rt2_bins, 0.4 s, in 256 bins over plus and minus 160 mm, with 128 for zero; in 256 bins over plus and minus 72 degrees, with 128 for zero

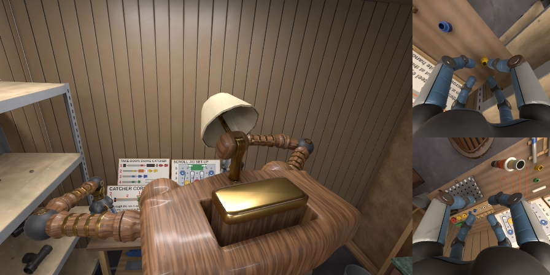R 420 -211 421, 0 1 -100, 100 8 0, 50, tips 0 -35 179, 35 0 179, 0 35 179, -35 0 179. L 614 541 125, -6 -6 -100, -97 25 4, 46, tips 0 33 179, 33 0 179, 0 -33 179, -33 0 179. Base. Camera -453 298 1127, 86 -33 -39, -33 -94 5

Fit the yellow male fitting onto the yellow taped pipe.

0 138 57 120 128 128 97 189 128 128 128 128 128 128 128 128 128 128 128 128 132 137 99 133 123 126 195 128 128 128 128 128 128 128 128 128 128 128 128 128 128 128
